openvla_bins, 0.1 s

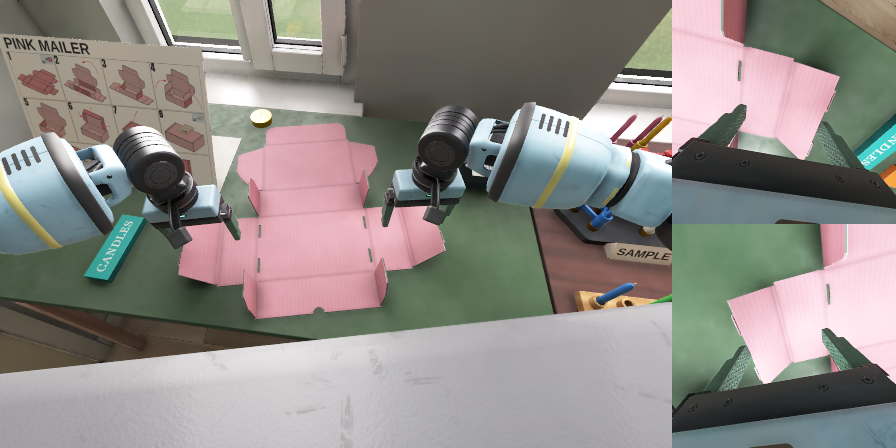R 152 -11 642, -4 54 84, -99 6 -8, 100. L -245 23 620, 4 52 85, -99 10 -2, 100. Base. Head -6 58. Camera 606, 0 -53 -85

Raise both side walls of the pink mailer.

135 135 140 128 128 128 232 121 136 139 128 128 128 231 128 128 128 128 128
